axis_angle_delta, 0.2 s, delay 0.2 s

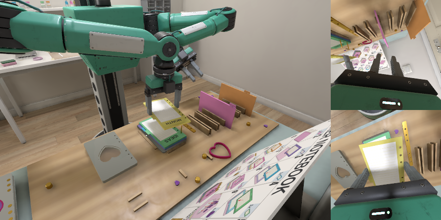R 578 -40 118, -1 -3 -100, 16 99 -3, 96. L 531 166 169, 88 4 -48, 21 87 45, 28. Base. Camera 996 -348 449, -67 50 -55, 60 80 0

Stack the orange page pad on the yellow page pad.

right position: -1.3 -1.1 -3.3; rotation: 0.16 -0.04 0.99 8.9; gripper: 8.6
left position: -0.3 8.5 -2.0; rotation: -0.75 0.42 0.51 23.4
base: 0.0 0.0 0.0
